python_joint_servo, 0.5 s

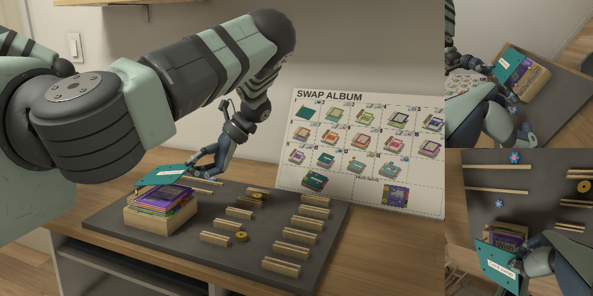R joints 110 22 42 77 28 -66 30, 468 -74 147, -67 72 -19, 17 -9 -98, 0, tips 13 34 104, 17 46 105, 3 45 105, -11 39 102. L joints 124 39 35 106 15 -32 -105, 458 139 126, 0 -1 -100, 1 100 -1, 24, tips 13 -14 91, 14 -64 91, 5 -36 62, -8 -34 55. Torso joints 710. Base. Camera -209 -526 470, 83 45 -33, 47 -88 -3
right.servo_j([1.920, 0.392, 0.731, 1.336, 0.495, -1.147, 0.518])
right.gripper.move(0.000)
right.move_thumb(0.013, 0.034, 0.104)
right.move_index(0.017, 0.046, 0.105)
right.move_middle(0.003, 0.045, 0.105)
right.move_ring(-0.011, 0.039, 0.102)
left.servo_j([2.168, 0.677, 0.605, 1.844, 0.254, -0.552, -1.824])
left.gripper.move(0.024)
left.move_thumb(0.013, -0.014, 0.091)
left.move_index(0.014, -0.064, 0.091)
left.move_middle(0.005, -0.036, 0.062)
left.move_ring(-0.008, -0.034, 0.055)
torso.move(0.710)
base.move(0.000, 0.000, 0.000)

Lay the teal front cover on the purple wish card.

right.servo_j([1.820, 0.330, 0.746, 1.251, 0.499, -1.234, 0.569])
right.move_thumb(0.014, 0.046, 0.099)
right.move_index(0.017, 0.038, 0.102)
right.move_middle(0.003, 0.042, 0.104)
right.move_ring(-0.010, 0.039, 0.101)
left.servo_j([2.169, 0.678, 0.605, 1.846, 0.254, -0.551, -1.824])
left.move_middle(0.005, -0.037, 0.062)
left.move_ring(-0.008, -0.033, 0.055)
